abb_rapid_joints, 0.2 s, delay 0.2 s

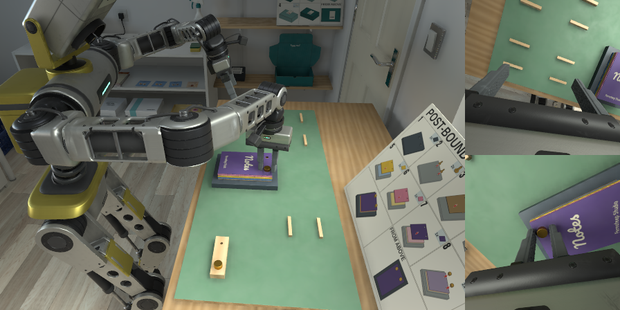R joints 97 19 -101 75 -82 83 165, 518 -77 61, 0 0 -100, -94 34 0, 25. L joints 87 55 -70 119 -101 97 60, 443 214 157, 34 0 -94, -2 -100 0, 110. Torso joints 407. Base. Camera 394 -793 615, 3 81 -58, 100 -5 -2
T_ROB_R: MoveAbsJ [96.5,18.8,-100.9,74.7,-81.7,83.4,164.7], vmax, fine, tool0;
T_ROB_R: g_MoveTo 24.6;
T_ROB_L: MoveAbsJ [87.1,55.0,-69.7,119.0,-100.8,97.1,59.9], vmax, fine, tool0;
T_ROB_L: g_MoveTo 110.0;
Set_torso [407.4];
Set_base [0.0,0.0,0.0];

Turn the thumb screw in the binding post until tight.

T_ROB_R: MoveAbsJ [95.9,19.0,-100.1,74.8,-82.5,83.7,146.7], vmax, fine, tool0;
Set_base [-0.1,0.0,0.0];
